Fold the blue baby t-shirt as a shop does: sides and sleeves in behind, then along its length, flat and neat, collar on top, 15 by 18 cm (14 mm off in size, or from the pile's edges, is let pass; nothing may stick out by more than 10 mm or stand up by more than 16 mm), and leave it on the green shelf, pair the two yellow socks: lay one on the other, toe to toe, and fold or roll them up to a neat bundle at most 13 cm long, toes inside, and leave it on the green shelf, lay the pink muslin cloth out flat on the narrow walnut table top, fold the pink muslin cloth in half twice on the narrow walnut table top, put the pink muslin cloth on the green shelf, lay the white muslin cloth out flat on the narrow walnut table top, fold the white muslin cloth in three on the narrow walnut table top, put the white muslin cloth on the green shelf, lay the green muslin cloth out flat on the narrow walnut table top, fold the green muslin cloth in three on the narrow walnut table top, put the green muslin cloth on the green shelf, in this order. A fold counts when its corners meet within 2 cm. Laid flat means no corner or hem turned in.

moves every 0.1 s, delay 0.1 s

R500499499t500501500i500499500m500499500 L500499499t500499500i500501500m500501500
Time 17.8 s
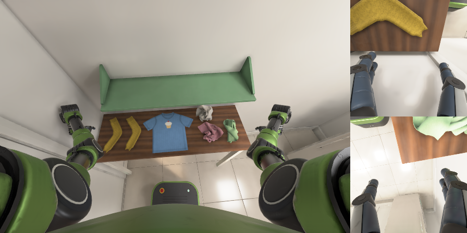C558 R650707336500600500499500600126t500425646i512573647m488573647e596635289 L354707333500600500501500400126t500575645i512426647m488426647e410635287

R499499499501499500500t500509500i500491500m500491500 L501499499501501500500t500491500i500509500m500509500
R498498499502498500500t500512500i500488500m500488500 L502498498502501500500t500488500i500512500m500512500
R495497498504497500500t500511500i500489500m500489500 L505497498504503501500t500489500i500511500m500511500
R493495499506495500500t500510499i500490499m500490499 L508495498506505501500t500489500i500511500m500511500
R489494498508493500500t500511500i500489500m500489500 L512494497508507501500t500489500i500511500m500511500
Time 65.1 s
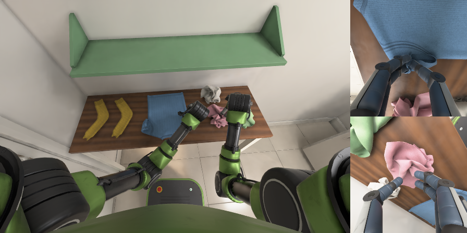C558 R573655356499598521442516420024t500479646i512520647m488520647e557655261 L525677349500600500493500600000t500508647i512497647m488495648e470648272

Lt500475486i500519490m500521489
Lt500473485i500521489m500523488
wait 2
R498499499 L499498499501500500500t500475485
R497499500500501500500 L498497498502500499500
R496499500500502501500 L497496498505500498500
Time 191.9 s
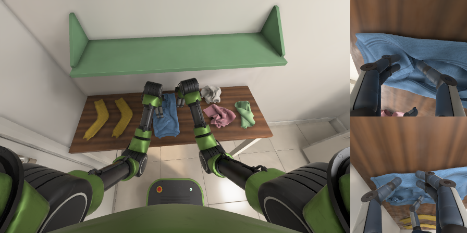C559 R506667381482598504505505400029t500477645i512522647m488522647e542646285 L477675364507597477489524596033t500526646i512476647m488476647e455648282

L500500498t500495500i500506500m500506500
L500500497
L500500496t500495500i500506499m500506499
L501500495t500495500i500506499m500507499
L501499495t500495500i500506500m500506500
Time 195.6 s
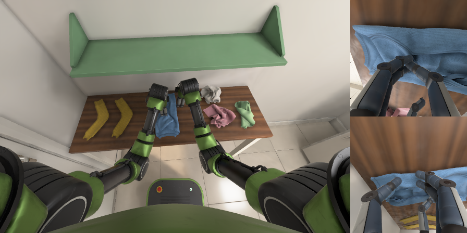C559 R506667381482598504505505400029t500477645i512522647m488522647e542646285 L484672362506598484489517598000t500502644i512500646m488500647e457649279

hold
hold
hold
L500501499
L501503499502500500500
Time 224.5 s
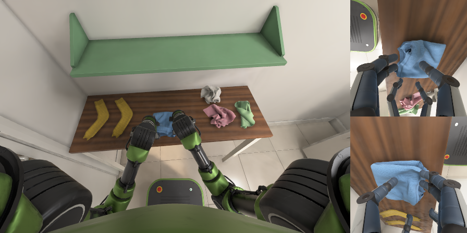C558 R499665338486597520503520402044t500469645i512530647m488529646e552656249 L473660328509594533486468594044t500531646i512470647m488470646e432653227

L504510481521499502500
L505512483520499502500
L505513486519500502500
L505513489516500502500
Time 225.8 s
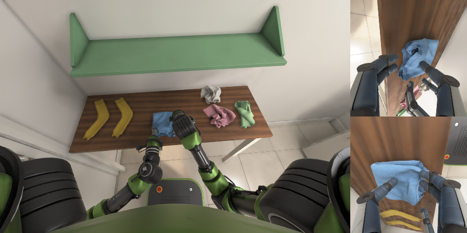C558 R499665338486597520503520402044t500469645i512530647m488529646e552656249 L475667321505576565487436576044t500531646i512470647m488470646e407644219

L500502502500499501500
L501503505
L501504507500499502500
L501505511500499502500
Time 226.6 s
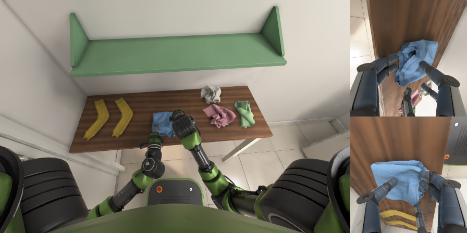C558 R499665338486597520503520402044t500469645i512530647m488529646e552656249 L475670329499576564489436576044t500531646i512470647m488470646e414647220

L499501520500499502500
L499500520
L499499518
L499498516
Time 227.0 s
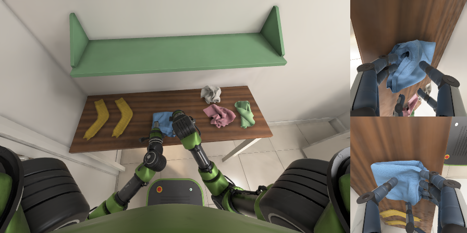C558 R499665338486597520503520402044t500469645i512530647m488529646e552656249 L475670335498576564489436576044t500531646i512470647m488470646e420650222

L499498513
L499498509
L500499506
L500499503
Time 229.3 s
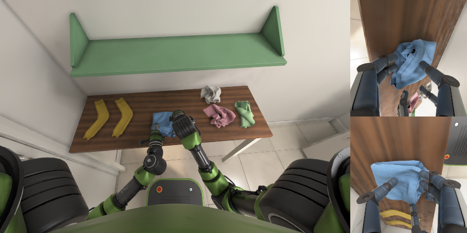C558 R499665338486597520503520402044t500469645i512530647m488529646e552656249 L475669329498577564489436576044t500531646i512470647m488470646e416648221

R500497500500500499500 L500487500495501499500
R500497501499500499500 L499483501492501498500
R500496502 L498479502489501498500
R500496504498500499500 L498477503487500497500
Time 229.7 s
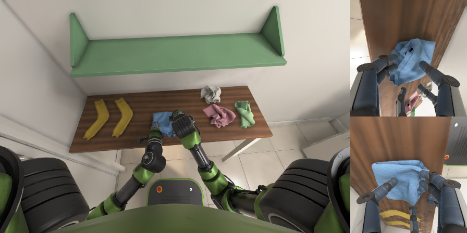C558 R498664338487597519503520402044t500469645i512530647m488529646e551656250 L475665330500581558489442581044t500531646i512470647m488470646e419649222

R500497506498500499500 L497479505484501497500
R499498509497500498500 L497484507482501497500
R499500512496500498500 L496490515481501497500
R499501515496500498500 L496494524481501498500
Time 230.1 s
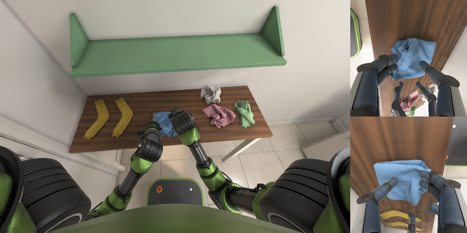C558 R498663341489598516503517401044t500469645i512530647m488529646e548655254 L474660332503590543487458590044t500531646i512470647m488470646e430653228

R499502517495500498500 L495497533480501498500
R499503520495500498500 L495499538480501499500
R498504522495500498500 L495503539481501499500
R498504524495500498500 L496508537483501499500
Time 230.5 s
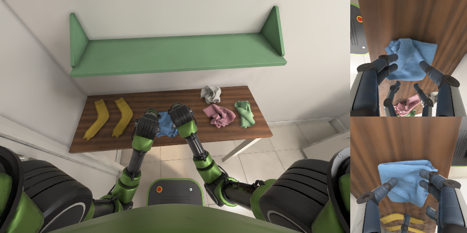C558 R498665347491599510504511401044t500469645i512530647m488529646e544654261 L472660342505597522488479597044t500531646i512470647m488470646e443656246

R498505522494500498500 L496515532484501498500
R498507519494500498500 L497522526486501499500
R499512512495500499500 L498526516490500499500
R500517507 L499528508494500500500
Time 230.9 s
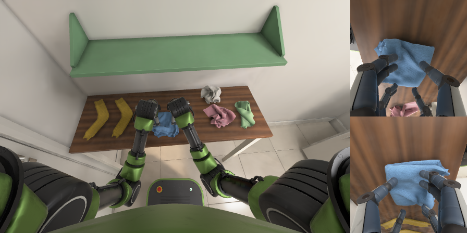C558 R499668352493600503504504400044t500469645i512530647m488529646e543652267 L473667350507600505488496599044t500531646i512470647m488470646e450655258

R500521502498500500500 L500526502
R500522500 L500522499499500500500
R500519499 L500517499
R500515499 L500513499
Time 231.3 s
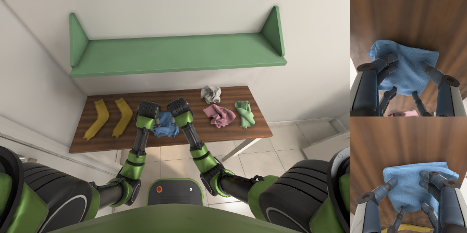C558 R499674353493600502504502400044t500469645i512530647m488529646e544653266 L473674350507600503488498599044t500531646i512470647m488470646e449655257

R500509499500500500500
hold
L500501499500500500500
Lt500500499
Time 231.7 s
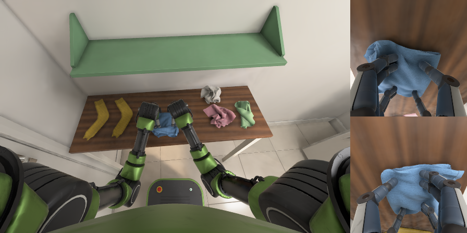C558 R497676354493600502504502400043t500469645i512530647m488529646e542653266 L471676352507600503488498599044t500531646i512471647m488470646e446655257

L500501500
Ri500499500
Rt500500501m500501501 Li500499500
R501501498 L501501498
R501501496 L501501496
R501501493 L501500493
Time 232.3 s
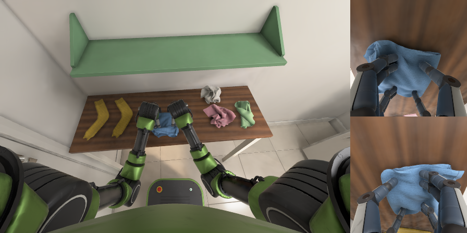C558 R497676354493600502504502400043t500469646i512530647m488529647e542653266 L471676352506600502488498599044t500531645i512470646m488470646e446655257

R501501489m500502500 L501500490t500500501i500499500
R501502486 L501500486
R502502482i500501500 L502501482
R502502479t500501499m500503500 L502501479
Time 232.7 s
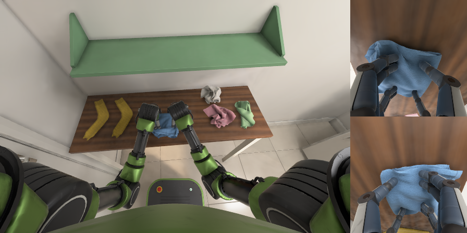C558 R500676349493600502504503400043t500469646i512529647m488529646e546654262 L473676347507600503488498599043t500531646i512472646m488470646e448656253

R502501477 L502500477i500497501
R502501475i500502500 L502501475
R502501475 L502500475t500499500i500496501
R502501475 L502501475
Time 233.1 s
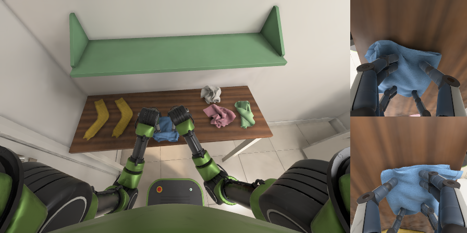C558 R498676344493600502504502400043t500469645i512529646m488530646e546655258 L472676342507600503488498599044t500531646i512471646m488470646e444656248

R503501475m500502501 L502501475i500496501
R502501476 L502501476
R502501478i500502500 L502501478
R502501481 L502500481t500499499
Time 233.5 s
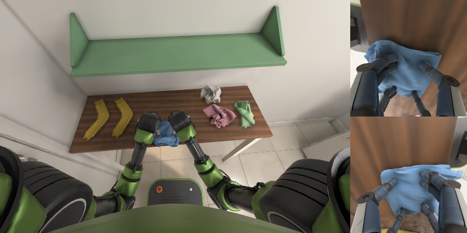C558 R498676337493600502504503400043t500469645i512530646m488530647e549656253 L472676335506600503488498599043t500531646i512471646m488470646e441656242

R502501484 L501501484i500496501
R501501487t500500501 L501501487
R501501490 L501501490
Ri500501501
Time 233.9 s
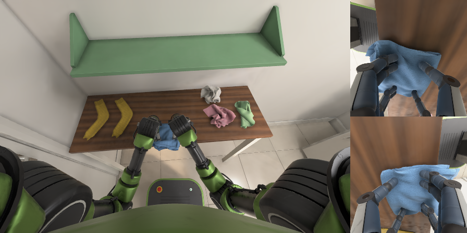C558 R499676333493600502504502400044t500469645i512530646m488530647e551656250 L473676331507600503488498599043t500530645i512470646m488470646e440656239

hold
Ri500500501 Lt500501500
hold
Lt500501501
Li500496502
Rm500501500 L500500499t500500501
R500497499e500495500 L500496499e500495499
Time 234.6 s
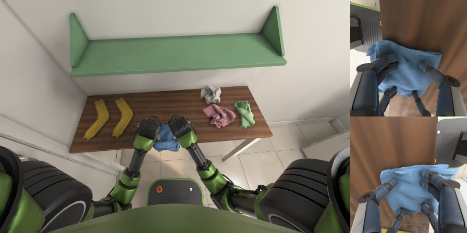C558 R499676332493600502504502400044t500469646i512530647m488530647e551656250 L473676330507600503488498599044t500531646i512471647m488470646e440656239

R500489499t500500499e500488500 L500488499e500488499
R500479499e499480501 L500479499e500480500
R500470499i500500499e498475502 L500470499i500497500e501475501
R500467499m500499500e499472502 L500467499i500501499e501473502
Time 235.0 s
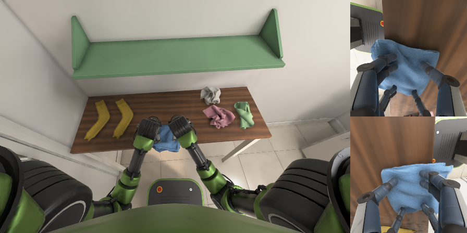C558 R501672332493600502505502400044t500469645i512530647m488531647e553652251 L475671330507600502488498599046t500531646i512467648m488470646e442652239

R500467499m500499500e499472502 L500467499i500503498e501472502
R501470499e499472501 L500470499e500472501
R501472499e500472500 L500472499e500472500
R500475499e501472499 L500475499e499472499
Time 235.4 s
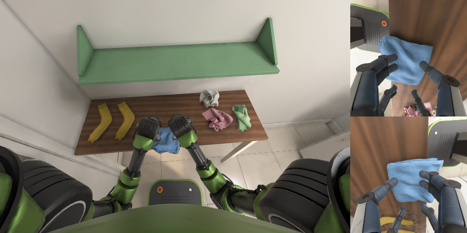C559 R506673327493600502504502400043t500469645i512530646m488530647e558655246 L480672325507600503488498599044t500531646i512470646m488470646e447655234

R500481499e502475498 L500482499e499474497
hold
hold
L501498499
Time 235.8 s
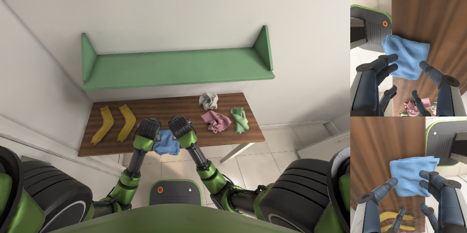C559 R500679324493600502504502400043t500469645i512530646m488530647e552658242 L474678322507600503488498599044t500531646i512470646m488470646e440657230

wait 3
L500499499
R500500498 L500499498
R501500495502500500500 L500499495502500500500
R501500491504500500500 L501499491504500500500
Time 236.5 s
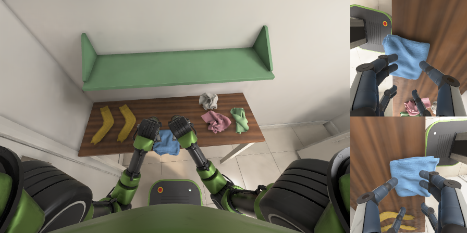C559 R500679324493600502504502400043t500469645i512530646m488530647e552658242 L474678321507600503488498599044t500531646i512470646m488470646e440658230

R502499485507500501500 L501500485507500500500
R502500479510500501500 L502501479510500501500
R502501473514500501500 L502502473514499501500
R502502467517501501500 L503503467517499502500
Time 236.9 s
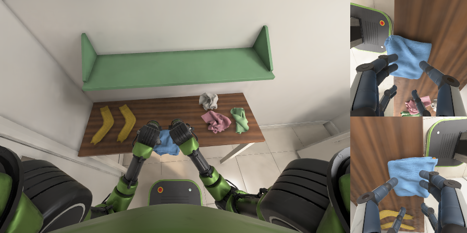C559 R504676324492599512504512401043t500469645i512530646m488530647e562655239 L478676321506599513488488599044t500531646i512470646m488470646e438653226

R503503462520501502500 L503504462520499502500
R504504459521501502500 L504505459522500502500
R504507458522500502500 L504507458522500502500
R504510458522500502500 L503510458523500501500
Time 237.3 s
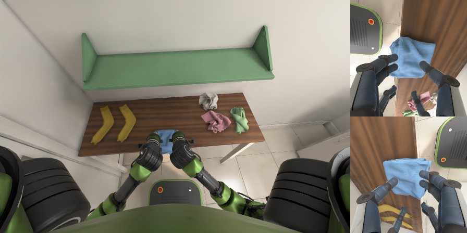C559 R501681307491594533502534406043t500469645i512530646m488530647e575655225 L475680305503594534487466593044t500531646i512470646m488470646e414649211

R503513460523500502500 L503514460523500501500
R503516463522500502500 L503516464523500501500
R503519467523500502500 L503518468523500501500
R503521471522500503500 L503520472523500501500
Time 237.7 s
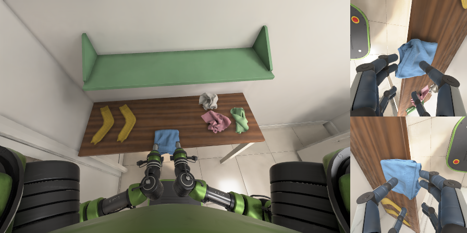C559 R502685295490583555501556417043t500469645i512530646m488530647e592650231 L476685293501583556488444582044t500531646i512470646m488470646e394643228

R502523475521500503500 L503522476522500501500
R502524479519500503500 L503523479519499501500
R501522484516500502500 L503522483516499501500
R501519488513500501500 L502519487513499501500
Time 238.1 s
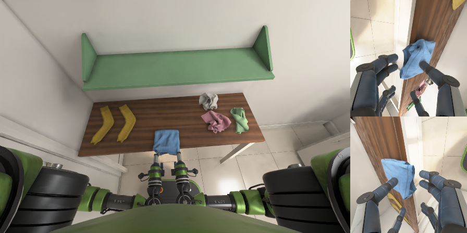C559 R503693288488567573499574433043t500469645i512530646m488530647e594650241 L477693286500567575488426566044t500531646i512470646m488470646e396645247

R500515491510500501500 L501515491509499501500
R500510494 L500511494506500501500
R500506497 L501506497503500500500
R500503499501500500500 L500503498
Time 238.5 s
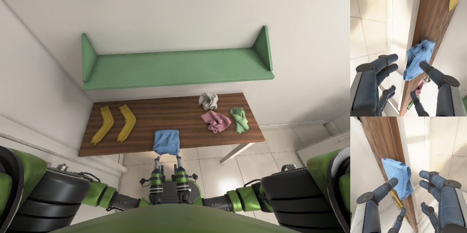C559 R503696286487561578499578438043t500469645i512530646m488530647e591651245 L477696284500561579489421561044t500531646i512470646m488470646e401647252

R500501499
hold
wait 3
R502500500 L501500501
R503500500 L501500503500499501500
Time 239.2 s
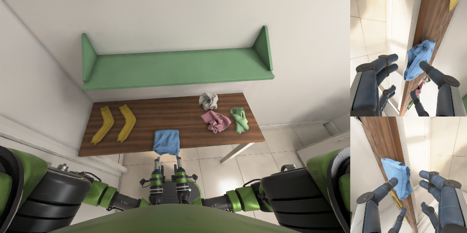C559 R503696286487561578499579438043t500469645i512530646m488530647e591651245 L477696284500561579488421561044t500531646i512470646m488470646e401647252

R505500500 L502500506500499502500
R507499500500500501500 L503500509500499503500
R509499501 L503501513500499503500
R512499501500499502500 L504501516500498503500
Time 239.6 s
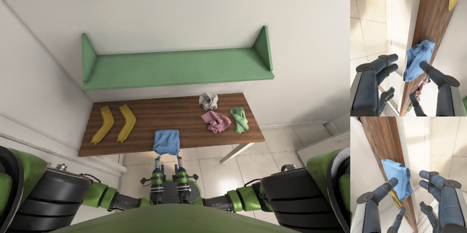C559 R505696286487561578498578438043t500469645i512530646m488530647e593650245 L477696287497561579490421561044t500531646i512470646m488470646e401648248

R514500502 L505501520500498504500
R516500502500499502500 L506502522500498505500
R517500503 L507503523499498505500
R518500503 L507504523499497505500
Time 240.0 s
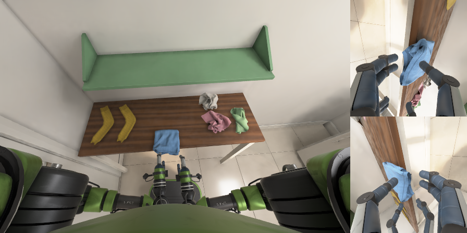C559 R509696287485561578498578438043t500469645i512530646m488530647e597648246 L479697293493561579492421561044t500531646i512470646m488470646e403649240

R517500503 L507504523500497505500
R516500502 L506504523500498505500
R512500501 L503505522500499504500
R508500501 L500505520
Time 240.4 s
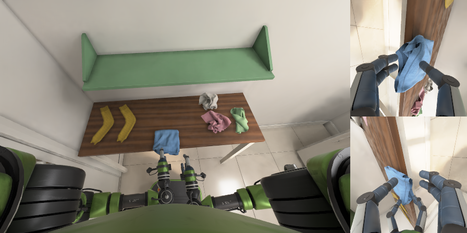C559 R514696288485561578497578438043t500469645i512530646m488530647e602645247 L481698300487561578494421561044t500531646i512470646m488470646e408651233

L499503517
R502499500 L498502514
L499500511
L499500508
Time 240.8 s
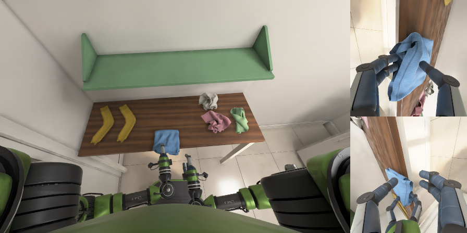C559 R515696288485561578497578438043t500469645i512530646m488530647e603645247 L480700306486561578495421561044t500531646i512470646m488470646e410652230

hold
hold
hold
hold
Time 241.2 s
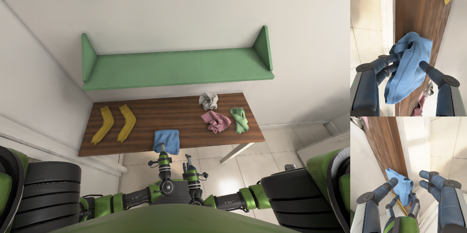C559 R516696288485561578497578438043t500469645i512530646m488530647e603645247 L480700307486561578495421561044t500531646i512470646m488470646e411652229

L500498500
L500497500
L499495500
L499493499
L498490500
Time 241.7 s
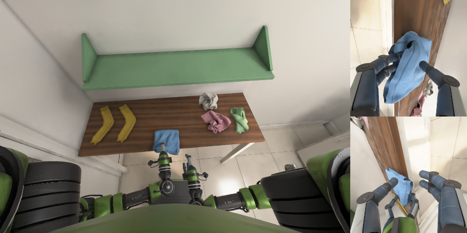C559 R516696288485561578497578438043t500469645i512530646m488530647e603645247 L480698307486561578495421561044t500531646i512470646m488470646e410652229

L498488500
L497487501
L496487502
L495488503
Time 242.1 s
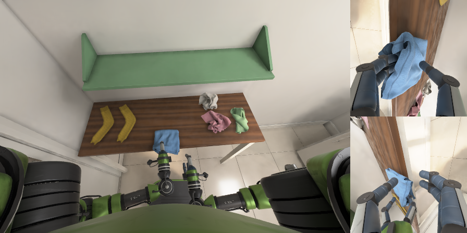C559 R516696288485561578497578438043t500469645i512530646m488530647e603645247 L480694308486561578495421561044t500531646i512470646m488470646e409651228

L495490503
L496493502
L497495501
L498497501
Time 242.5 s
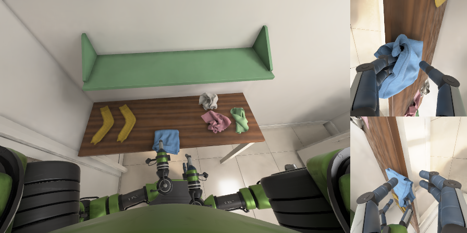C559 R516696288485561578497578438043t500469645i512530646m488530647e603645247 L478692309486561578495421561044t500531646i512470646m488470646e408650226

hold
hold
hold
L500501498t500496499i500502500m500502500
L500502497t500494499i500504500m500504500
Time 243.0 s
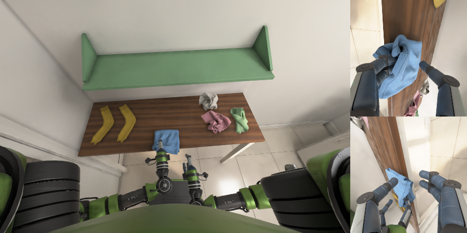C559 R516696288485561578497578438043t500469645i512530646m488530647e603645247 L478692309486561578495421561043t500531646i512470646m488471646e408650226

L500503496
L500504497t500495500i500504500m500504500
L500504497t500496500i500504500m500504500
L500504497t500496500i500504500m500504500
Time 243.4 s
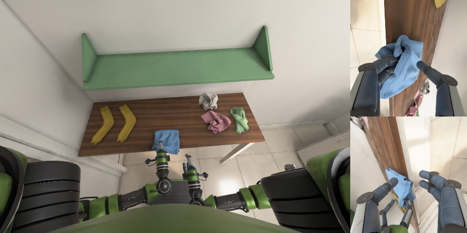C559 R516696288485561578497578438043t500469645i512530646m488530647e603645247 L478693308486561578495421561032t500524645i512475646m488475646e408650227

L501504496t500496500i500504500m500504500
L501504496t500496500i500504500m500504500
L500504496t500496500i500504500m500504500
L500503496t500496500i500504500m500504500
